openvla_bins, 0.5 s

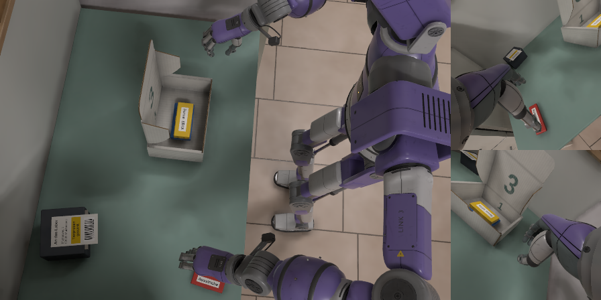R -15 -277 1422, -20 35 92, -97 4 -22, 31, tips 15 24 124, 21 70 125, 4 70 125, -13 70 121. L -38 271 1216, -9 33 94, 95 30 -1, 96, tips 16 12 123, 21 -102 125, 4 -106 125, -13 -107 122. Base. Camera 1354, 6 -34 -94

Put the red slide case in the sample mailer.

128 128 128 128 128 128 83 128 128 128 128 128 128 128 128 128 128 128 128 128 159 155 127 130 129 255 128 128 128 128 128 128 128 128 128 128 128 128 128 128 128
